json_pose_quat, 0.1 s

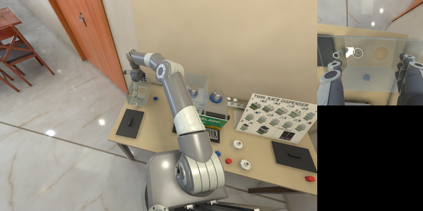R 773 199 119, 0 0 -100, 94 -34 0, 152, tips 0 -93 176, 30 91 178, 0 90 178, -30 90 178. Base. Camera 11 146 921, 56 -8 -82, -15 -99 0
{"arm": {"position": [0.773, 0.199, 0.119], "rotation": [0.001, -0.817, -0.577, 0.000], "gripper": 0.152, "thumb": [0.000, -0.093, 0.176], "index": [0.030, 0.091, 0.178], "middle": [0.000, 0.090, 0.178], "ring": [-0.030, 0.090, 0.178]}, "base": [0.000, 0.000, 0.000]}

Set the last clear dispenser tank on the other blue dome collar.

{"arm": {"position": [0.774, 0.199, 0.116], "rotation": [0.001, -0.817, -0.577, -0.001], "index": [0.030, 0.090, 0.178], "ring": [-0.030, 0.089, 0.179]}}
